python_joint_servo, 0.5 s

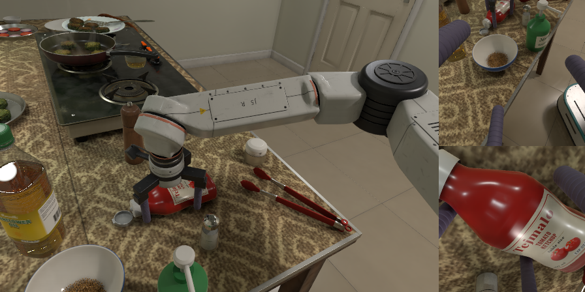R joints 113 69 59 98 57 99 -39, 598 -479 28, 4 -17 -98, 58 -80 16, 116. L joints 94 38 92 80 132 78 -85, 643 -11 240, -21 -89 -39, -97 16 17, 116. Torso joints 566. Camera 406 -35 553, 16 -79 -60, -96 -26 9
right.servo_j([1.980, 1.202, 1.033, 1.704, 0.992, 1.725, -0.678])
right.gripper.move(0.116)
left.servo_j([1.635, 0.665, 1.606, 1.398, 2.309, 1.357, -1.478])
left.gripper.move(0.116)
torso.move(0.566)

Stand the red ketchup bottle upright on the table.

right.servo_j([1.978, 1.205, 1.032, 1.708, 0.991, 1.721, -0.675])
